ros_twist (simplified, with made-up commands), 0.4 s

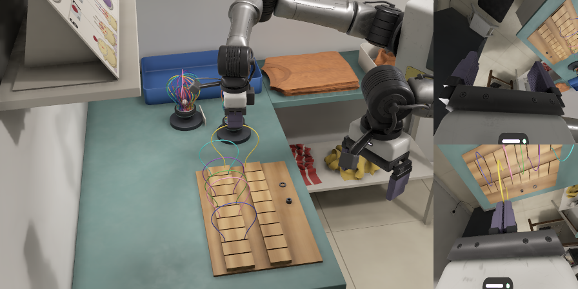R 580 -245 1185, 0 0 -100, -59 -80 0, 1. L 620 212 1327, 0 0 -100, 0 -100 0, 94. Base. Camera 1278 666 1976, -46 -65 -60, -80 59 -3

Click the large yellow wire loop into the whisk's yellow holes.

right_twist: {linear: {x: -0.140, y: -0.184, z: -0.005}, angular: {x: 0.00, y: 0.00, z: -0.24}}
right_gripper: {position: 0.000}
left_twist: {linear: {x: 0.000, y: 0.000, z: 0.000}, angular: {x: 0.00, y: 0.00, z: 0.00}}
left_gripper: {position: 0.094}
cmd_vel: {linear: {x: 0.000, y: 0.000}, angular: {z: 0.000}}
